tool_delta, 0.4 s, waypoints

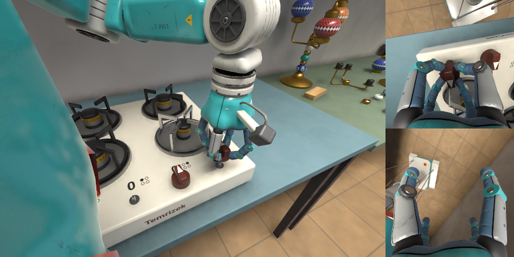R 407 -8 -234, 0 100 1, 15 1 -99, 126, tips 0 -73 123, 72 0 123, 0 72 123, -72 0 123. L 56 231 229, 0 100 -1, -49 -1 -87, 27, tips 0 20 121, 20 0 120, 0 -20 121, -20 0 120. Base. Head 52 38. Camera 339, 0 61 79, 100 0 0

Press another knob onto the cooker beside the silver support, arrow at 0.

R500500500 L500499521500500499485t500471479i461500468m500538471r539500468 B500500500 E499500
